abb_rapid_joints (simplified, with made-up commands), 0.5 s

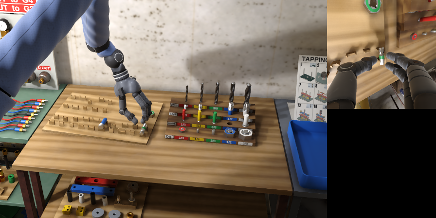R joints -11 126 -45 100 -56 23 -116, 258 -940 77, -41 -12 -90, -80 -43 42, 22, tips 0 -23 176, 15 22 178, -15 22 178. Torso joints 663. Base. Camera -827 -118 967, 64 -56 -53, -66 -76 1
MoveAbsJ [-10.8,126.4,-45.4,99.6,-56.1,23.0,-115.8], v10, fine, tool0;
g_MoveTo 22.3;
Set_thumb [0.0,-22.9,176.3];
Set_index [15.2,22.1,178.1];
Set_middle [-15.2,21.7,177.6];
Set_torso [663.2];
Set_base [0.0,0.0,0.0];

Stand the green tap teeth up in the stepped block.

MoveAbsJ [-15.4,127.7,-42.8,102.3,-56.4,17.5,-119.5], v40, fine, tool0;
g_MoveTo 22.6;
Set_thumb [0.0,-23.2,176.4];
Set_index [15.2,22.4,177.8];
Set_middle [-15.2,21.9,177.6];
